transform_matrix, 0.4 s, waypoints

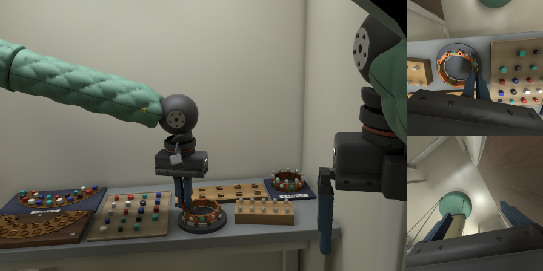R 354 -412 1018, 0 0 -100, 0 -100 0, 110. L 693 -67 865, 0 1 -100, 0 100 1, 6. Base. Camera -13 -324 1256, 92 26 -30, 26 -96 -6
right matrix: 1.000 0.000 -0.002 0.354 0.000 -1.000 0.002 -0.412 -0.002 -0.002 -1.000 1.018; gripper: 0.110
left matrix: -1.000 0.001 0.002 0.693 0.001 1.000 0.005 -0.067 -0.002 0.005 -1.000 0.865; gripper: 0.006
base: 0.000 0.000 0.000

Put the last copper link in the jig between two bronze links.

right matrix: 1.000 0.000 -0.001 0.354 0.000 -1.000 0.001 -0.412 -0.001 -0.001 -1.000 1.018
left matrix: -1.000 0.001 -0.001 0.693 0.001 1.000 -0.002 -0.068 0.001 -0.002 -1.000 0.856
